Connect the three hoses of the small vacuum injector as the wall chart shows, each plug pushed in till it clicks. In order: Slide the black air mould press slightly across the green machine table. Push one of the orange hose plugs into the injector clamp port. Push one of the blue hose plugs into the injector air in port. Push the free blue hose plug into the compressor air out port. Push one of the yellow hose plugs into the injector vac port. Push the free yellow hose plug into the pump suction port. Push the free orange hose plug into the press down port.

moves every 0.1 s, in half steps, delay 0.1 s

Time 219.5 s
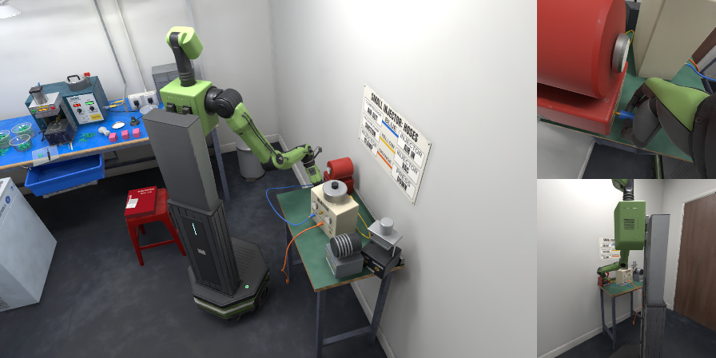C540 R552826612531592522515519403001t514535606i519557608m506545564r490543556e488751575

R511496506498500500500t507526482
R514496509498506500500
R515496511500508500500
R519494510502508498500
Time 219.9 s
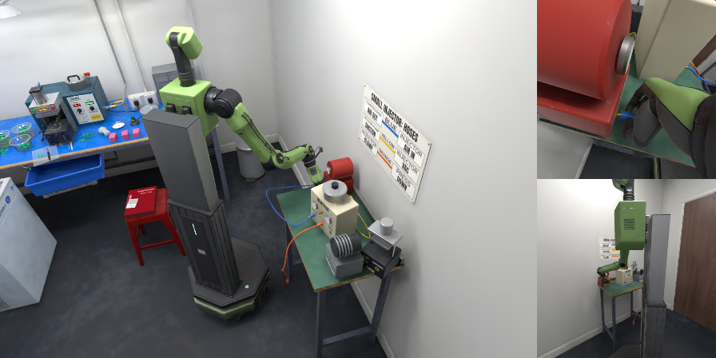C540 R553825612530593521515517403000t512535606i519557608m506545563r490543556e489751576

R518494508502508498500
R521494510498508502500
R521492512495506505500
R521494512498502502500
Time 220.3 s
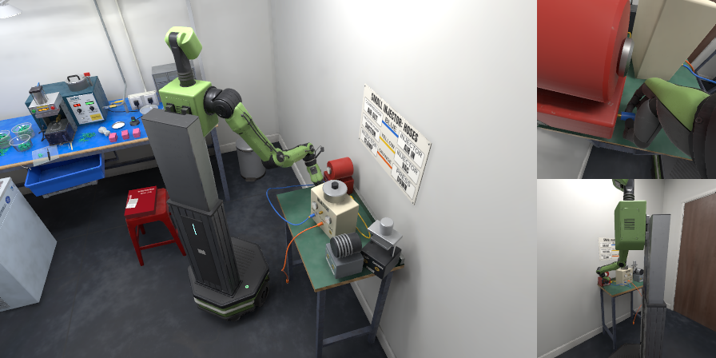C540 R554825612531593518509516402000t511536606i519557608m506545563r490543557e490750579

R521496512503498497500
R521496510
hold
hold
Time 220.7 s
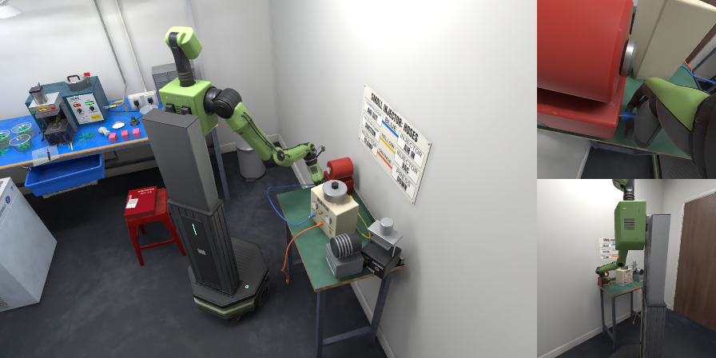C540 R554825612531594517508516402000t510536605i519557608m506545563r490543557e490750580

hold
hold
hold
hold
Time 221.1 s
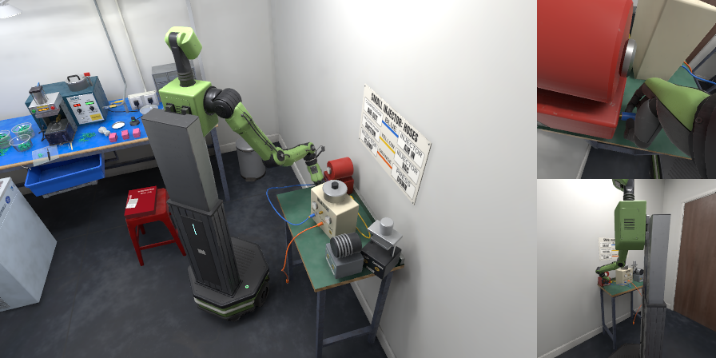C540 R554825612531594517508516402000t510536605i519557608m506545563r490543557e490750580

R519496510502508500500
R519496512502516498500
R517496513502520498500
R517496511502520498500
